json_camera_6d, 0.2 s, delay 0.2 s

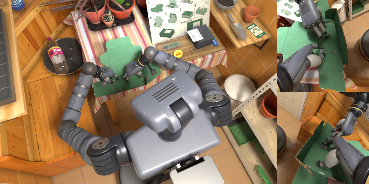R -30 -77 1256, 0 43 90, -95 28 -13, 52, tips 15 14 124, 24 80 125, 6 80 126, -10 40 66, -22 39 59. L -179 -53 1243, -13 52 84, -75 50 -43, 0, tips 33 -78 94, 29 -110 122, 6 -40 64, -10 -38 59, -22 -37 55. Base. Camera 1880, 0 -43 -90
{"right": {"position": [-0.030, -0.077, 1.256], "rotation": [0.310, 0.858, -0.410, -0.951, 0.280, -0.132], "gripper": 0.052, "thumb": [0.015, 0.014, 0.124], "index": [0.024, 0.080, 0.125], "middle": [0.006, 0.080, 0.126], "ring": [-0.010, 0.040, 0.066], "little": [-0.022, 0.039, 0.059]}, "left": {"position": [-0.179, -0.053, 1.243], "rotation": [0.649, 0.687, -0.327, -0.750, 0.505, -0.428], "gripper": 0.000, "thumb": [0.033, -0.078, 0.094], "index": [0.029, -0.110, 0.122], "middle": [0.006, -0.040, 0.064], "ring": [-0.010, -0.038, 0.059], "little": [-0.022, -0.037, 0.055]}, "base": [0.000, 0.000, 0.000]}

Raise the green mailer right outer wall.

{"right": {"position": [-0.031, -0.073, 1.267], "rotation": [0.309, 0.858, -0.410, -0.951, 0.279, -0.134], "gripper": 0.052, "thumb": [0.015, 0.014, 0.124], "index": [0.024, 0.080, 0.125], "middle": [0.006, 0.080, 0.125], "ring": [-0.010, 0.040, 0.066], "little": [-0.021, 0.039, 0.059]}, "left": {"position": [-0.182, -0.058, 1.230], "rotation": [0.640, 0.693, -0.333, -0.755, 0.486, -0.440], "gripper": 0.000, "thumb": [0.033, -0.078, 0.094], "index": [0.027, -0.104, 0.123], "middle": [0.006, -0.040, 0.064], "ring": [-0.010, -0.038, 0.059], "little": [-0.022, -0.037, 0.055]}, "base": [0.000, 0.000, 0.000]}
